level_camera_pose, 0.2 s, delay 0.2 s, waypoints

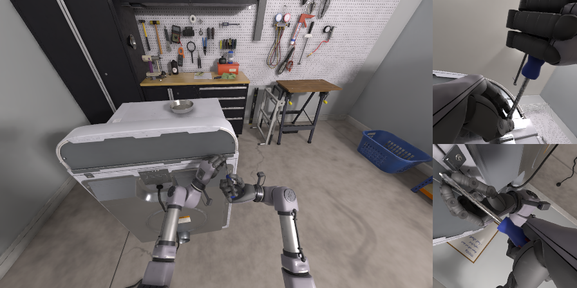R 22 425 317, -60 -80 0, -80 60 1, 16, tips 4 9 123, 21 41 67, 5 39 67, -11 34 60, -27 35 55. L 34 482 454, 71 4 70, -3 100 -3, 6, tips 16 -38 124, 22 -62 125, 5 -56 126, -11 -37 59, -27 -36 54. Base. Head 0 40. Camera 1385, 0 64 76, 100 0 0
R506606329440420500420560501016t500500500i500500500m500500500r500500500l500500500 L509621363571504570497600497006t500500500i500500500m500500500r500500500l500500500 B500500500 E500500

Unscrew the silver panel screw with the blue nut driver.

R521604332528405510404471497018i500501492m500501492r500505499l499505500 L509620364572503569498600498000t501496499i500499500m500503498r501501501l500501501 B500500499
